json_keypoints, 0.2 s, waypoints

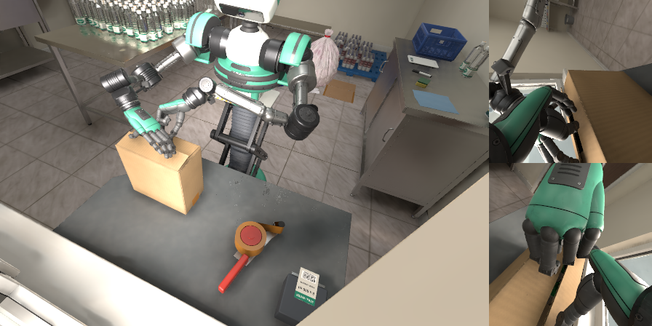R 554 -104 252, 24 0 -97, 1 100 0, 96, tips 16 -37 106, 22 132 105, 4 130 108, -12 131 104, -31 125 84. L 489 -90 267, 67 4 -74, -7 100 -1, 16, tips 15 -32 125, 23 -63 126, 7 -62 125, -10 -40 66, -21 -39 60. Base. Camera 968 372 792, -66 -23 -72, -41 91 8
{"right": {"points": [525.9, -103.4, 368.7, 553.5, -161.6, 252.0, 554.8, -45.6, 252.1], "thumb": [15.9, -36.8, 106.1], "index": [21.7, 131.6, 105.4], "middle": [4.1, 130.4, 108.5], "ring": [-12.4, 130.7, 104.4], "little": [-30.6, 124.8, 83.6]}, "left": {"points": [408.6, -94.8, 356.1, 487.6, -72.2, 266.8, 489.9, -108.2, 267.0], "thumb": [15.1, -31.5, 124.6], "index": [23.5, -62.8, 126.0], "middle": [6.5, -62.3, 125.2], "ring": [-9.9, -40.2, 66.2], "little": [-21.5, -39.2, 59.6]}, "base": [0.0, 0.0, 0.000]}

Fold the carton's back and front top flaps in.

{"right": {"points": [533.8, -102.0, 399.3, 562.0, -161.1, 283.1, 562.2, -45.1, 282.1], "thumb": [15.9, -36.6, 106.6], "index": [27.7, 128.6, 108.4], "middle": [4.2, 130.3, 108.6], "ring": [-12.3, 130.5, 104.1], "little": [-30.3, 124.9, 83.5]}, "left": {"points": [395.5, -95.0, 383.0, 473.8, -70.2, 293.4, 476.4, -109.1, 293.4], "thumb": [15.1, -30.9, 123.9], "index": [25.2, -70.2, 127.5], "middle": [6.5, -62.2, 125.1], "little": [-21.0, -39.3, 59.6]}, "base": [0.1, -0.1, 0.000]}
